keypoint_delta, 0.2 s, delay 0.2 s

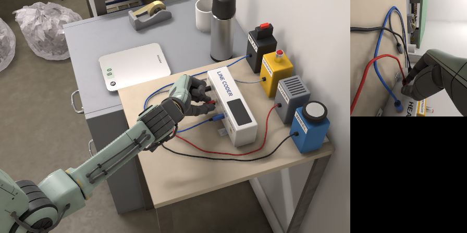R 46 981 780, 76 59 26, -31 -3 95, 1, tips 20 41 149, 21 69 151, 8 54 77, -14 51 69. Camera 1029, -3 80 60, 100 4 0

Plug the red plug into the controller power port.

R509500502500499505503500496t503536484i507464482m500500500r500500499
